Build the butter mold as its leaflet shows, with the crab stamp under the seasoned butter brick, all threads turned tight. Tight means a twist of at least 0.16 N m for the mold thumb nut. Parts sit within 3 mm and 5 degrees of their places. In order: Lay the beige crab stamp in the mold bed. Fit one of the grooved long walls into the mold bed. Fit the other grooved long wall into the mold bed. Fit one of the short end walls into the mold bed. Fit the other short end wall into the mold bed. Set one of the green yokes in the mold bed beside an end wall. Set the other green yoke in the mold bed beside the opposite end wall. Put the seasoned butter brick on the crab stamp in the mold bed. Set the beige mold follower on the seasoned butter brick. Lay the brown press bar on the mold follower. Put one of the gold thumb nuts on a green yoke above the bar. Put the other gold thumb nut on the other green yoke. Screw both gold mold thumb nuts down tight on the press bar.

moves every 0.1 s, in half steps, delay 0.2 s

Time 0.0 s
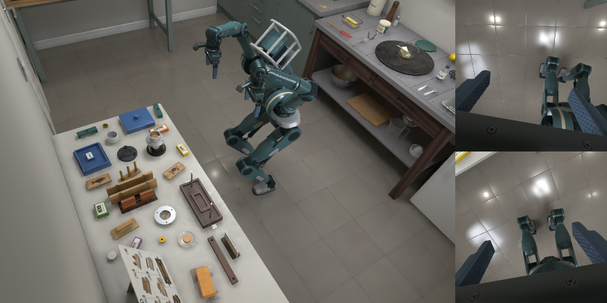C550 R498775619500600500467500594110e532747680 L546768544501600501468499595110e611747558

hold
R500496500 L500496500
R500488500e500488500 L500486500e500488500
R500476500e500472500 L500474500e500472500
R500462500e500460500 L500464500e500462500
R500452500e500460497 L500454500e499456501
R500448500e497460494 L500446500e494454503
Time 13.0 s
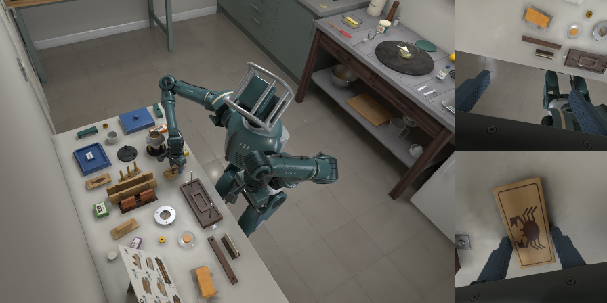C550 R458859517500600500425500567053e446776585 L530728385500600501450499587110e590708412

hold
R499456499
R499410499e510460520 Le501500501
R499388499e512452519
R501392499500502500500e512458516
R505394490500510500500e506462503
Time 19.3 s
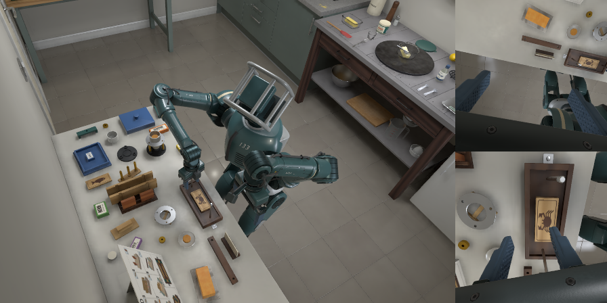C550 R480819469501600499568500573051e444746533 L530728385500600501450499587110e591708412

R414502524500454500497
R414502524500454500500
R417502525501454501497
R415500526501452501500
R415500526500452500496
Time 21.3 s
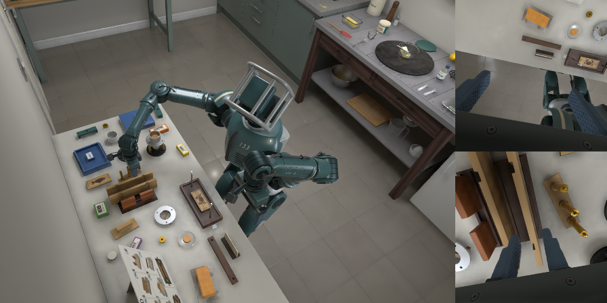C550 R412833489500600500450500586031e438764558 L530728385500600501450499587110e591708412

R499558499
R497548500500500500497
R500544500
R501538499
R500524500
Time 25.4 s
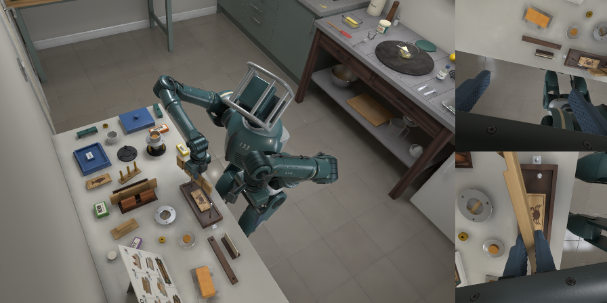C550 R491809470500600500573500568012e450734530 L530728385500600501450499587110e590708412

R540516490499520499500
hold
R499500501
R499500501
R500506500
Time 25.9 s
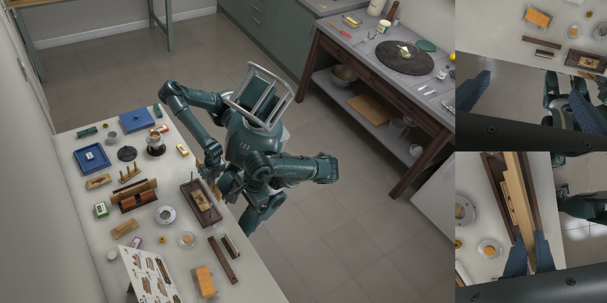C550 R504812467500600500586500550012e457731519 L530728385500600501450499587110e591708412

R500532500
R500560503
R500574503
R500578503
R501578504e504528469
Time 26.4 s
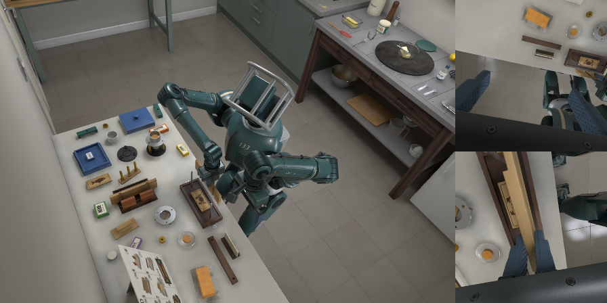C550 R504819467500600500586500551012e456734517 L530728385500600501450499587110e591708412

R501570504
R500542503
hold
hold
R500498500
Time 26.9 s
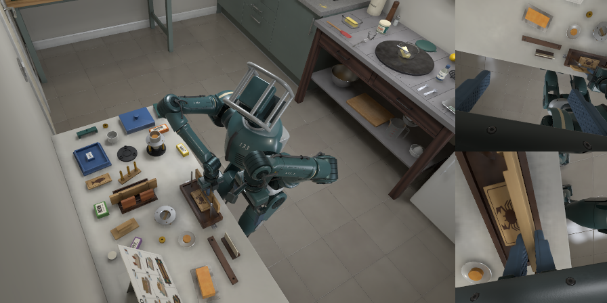C550 R504837468500600500586500551012e456742510 L530728385500600501450499587110e590708412

R500502500
R500510497
R500520497
R500526497
R500528500
R501530501
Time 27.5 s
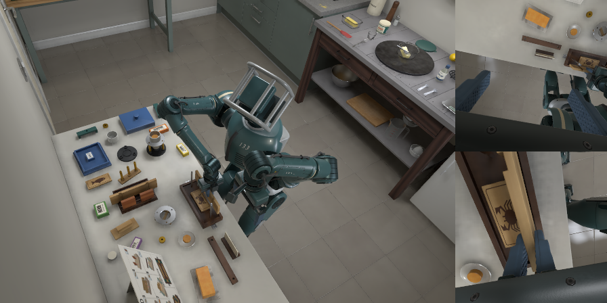C550 R504840467500600500586500550012e456743509 L530728385500600501450499587110e590708412

R500526500
R499516501
R498508504499500499500
hold
hold
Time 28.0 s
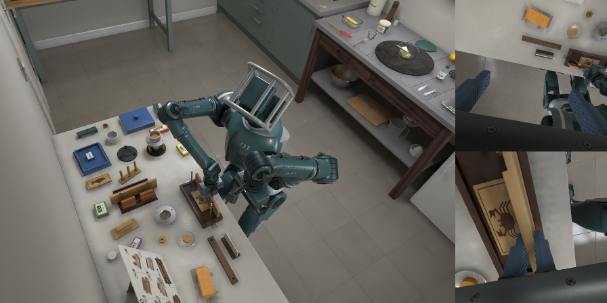C550 R504846467500600500586500550012e457747506 L530728385500600501450499587110e590708412

R498508504500500500512
hold
hold
hold
hold
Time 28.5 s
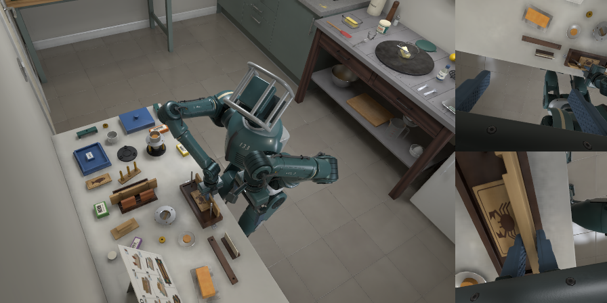C550 R504847467500600499586500550021e457747506 L530728385500600501450499587110e590708412

hold
hold
R497452500
R492406500500502500500
R479392500500510500500
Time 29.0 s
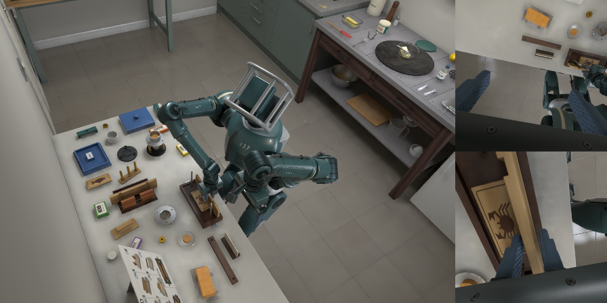C550 R504846468500600499586500550024e456747506 L530728385500600501450499587110e590708412

R463400501500518500500
R442424502500528500500
R425450504500534500500e484476563
R419476506503538500500
R418492505503538500500
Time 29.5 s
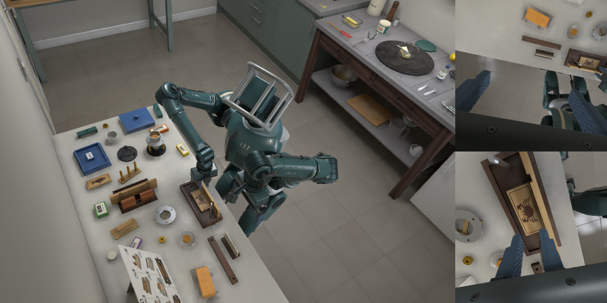C550 R494821468500600498593500536024e453735521 L530728385500600501450499587110e590708412

R418500505500538500500
R418500505500540500503
R418500505501540501500
R419500503501538501500
R419500503500538500500
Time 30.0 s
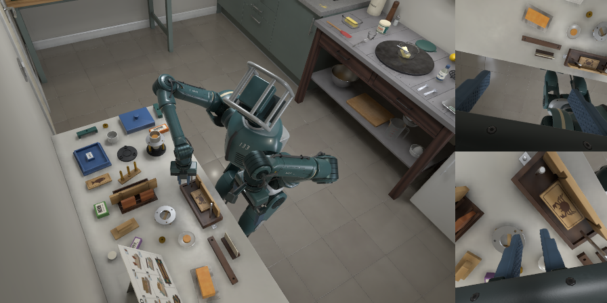C550 R472819469501600499600499501027e449735534 L530728385500600501450499587110e591708412

R418502505500538500500
R418502505500538503500e497504514
R419500503500538503500
R421498502501538501500
R421500505500538500503
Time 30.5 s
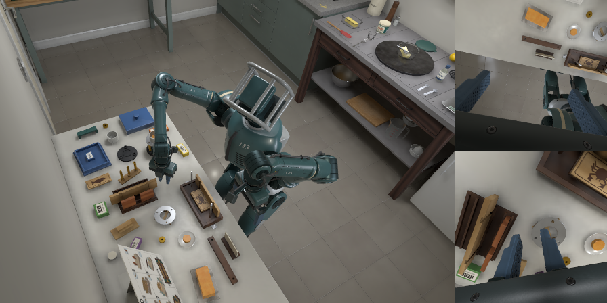C550 R449819470500600500594500465027e446738540 L530728385500600501450499587110e591708412

R419500506500538500500
R418500505500538500500
R419502503501538501500
R419506503500538503500
R419518503500538503500
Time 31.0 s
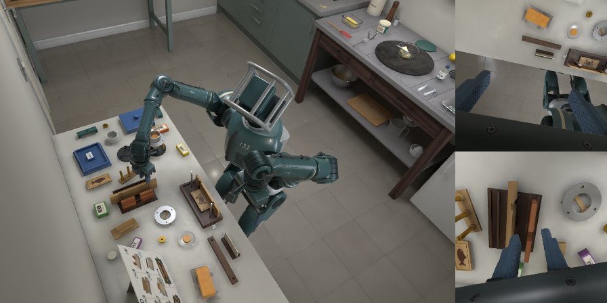C550 R428819471501600500575499434030e444742541 L530728385500600501450499587110e591708412

R423534502500534500500e488544481
R440558503500526500500e485554481
R464570503500516500500e489550488
R484550501500508503500
hold
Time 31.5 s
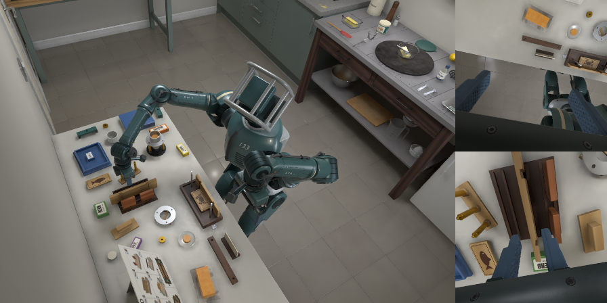C550 R409828472501600500553500415030e441751537 L530728385500600501450499587110e591708412

hold
R500498500500500500500
hold
hold
R500526497
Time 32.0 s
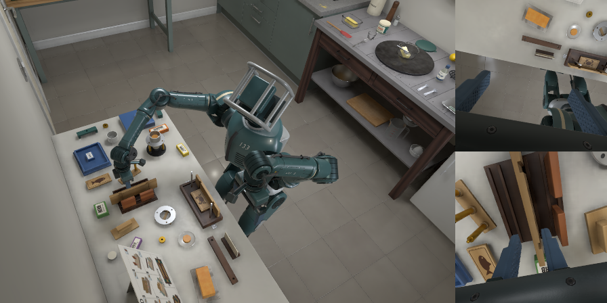C550 R408833472500600500550500414030e441755535 L530728385500600501450499587110e591708412

R502552496500500500496
R500558497
R499548499500500500495
R500544500
R500540500
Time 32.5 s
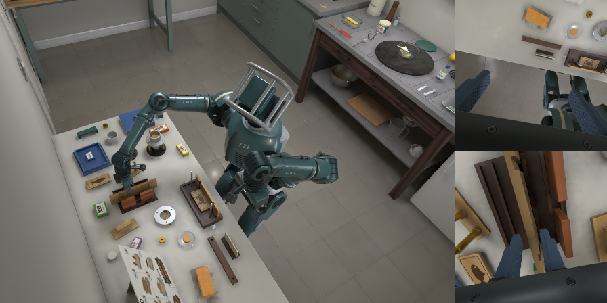C550 R407842471500600500550500414024e440760534 L530728385500600501450499587110e590708412

R500526500
hold
hold
R500498500500500500477
hold
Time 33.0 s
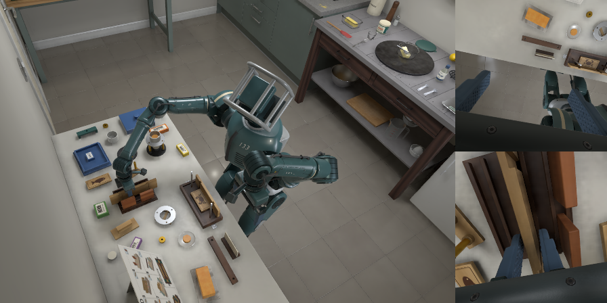C550 R408849471500600500550500414024e440765532 L530728385500600501450499587110e590708412

hold
hold
hold
hold
R500454500
R500406500
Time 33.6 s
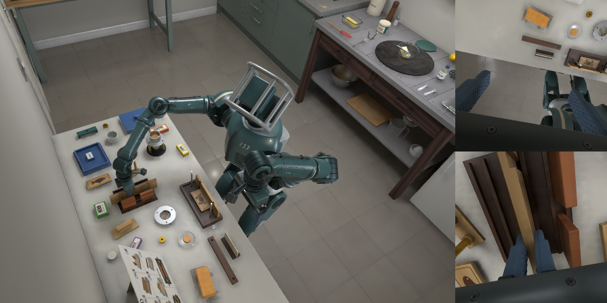C550 R408849471500600500550500414012e440765532 L530728385500600501450499587110e590708412

R501382499
R507386499500496500500
R519392497500488500500e513440515
R536402495500480500500e515442513
R560420491500468500500e515450516
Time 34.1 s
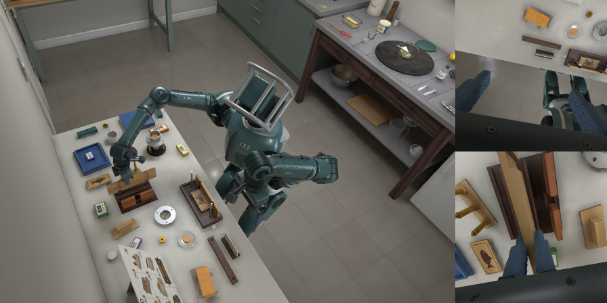C550 R409824471500600500552500415012e441753536 L530728385500600501450499587110e590708412

R578446488501458499500e513462515
R587472486501452499500e509474510
R591488484499450499500e508478506
R590498486499450499500e506486500
R588500487501450499500
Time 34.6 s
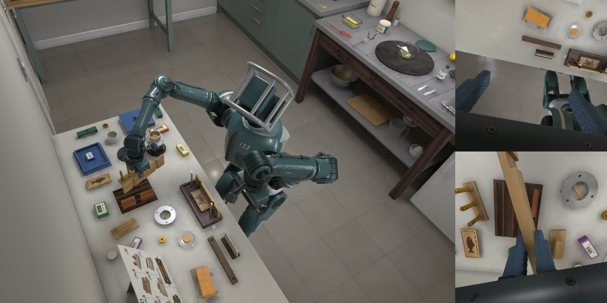C550 R428809468499600500579501439012e445741540 L530728385500600501450499587110e590708412

R590500486501450499500
R591500484499450499500
R588498484499450499500
R590500486501450499500
R590500486501452499500
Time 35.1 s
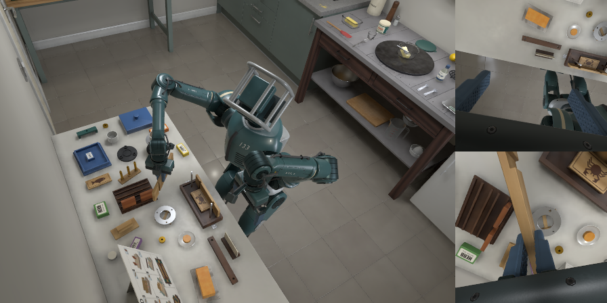C550 R452809464499600499598500482012e446738539 L530728385500600501450499587110e591708412

R590500486500450500500
R590500486499450499500e514492462
R590504486500452497500e516494458
R587514486500452500500
R576522488500458500500
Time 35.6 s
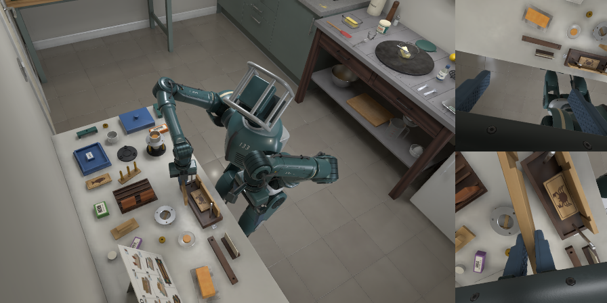C550 R476809461500600499596500528012e449736530 L530728385500600501450499587110e591708412

R546516494500476500500
R514506498499492499500
hold
hold
R500532500
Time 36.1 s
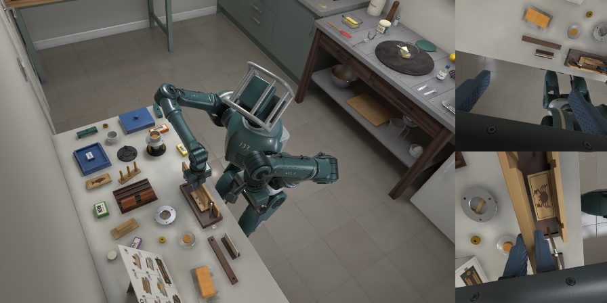C550 R489812459500600499586501551012e452737521 L530728385500600501450499587110e591708412

R503564500501500501500
R501578501
R500576500
R501576501e501534472
R501570501e502528476
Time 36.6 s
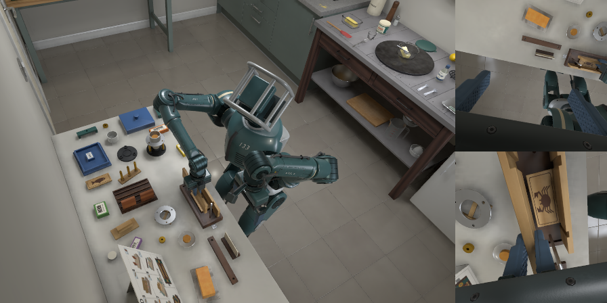C550 R489825459500600499586501551012e451742518 L530728385500600501450499587110e591708412

R501544501
hold
hold
R500498500
R499500499
R500510497501500501500
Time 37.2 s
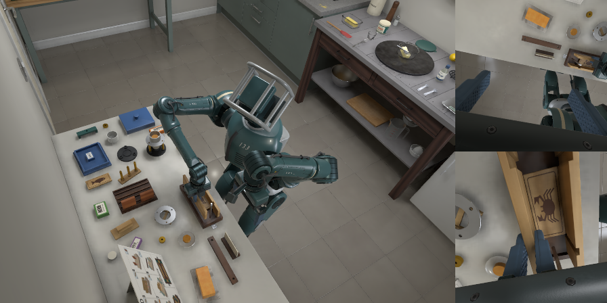C550 R489837459500600499586501550012e451748514 L530728385500600501450499587110e590708412

R500520497
R501526499
R500528500
R500530500
R500528500
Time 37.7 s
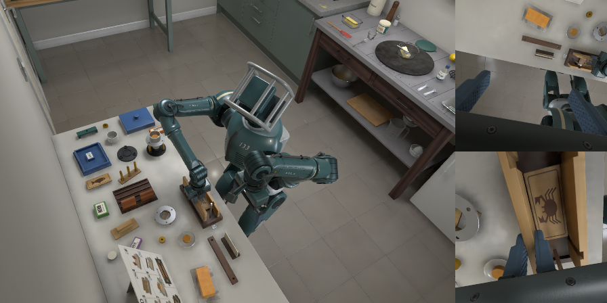C550 R489841458499600500586501551012e451750512 L530728385500600501450499587110e590708412

R500516500
hold
hold
hold
R498510504499500499512
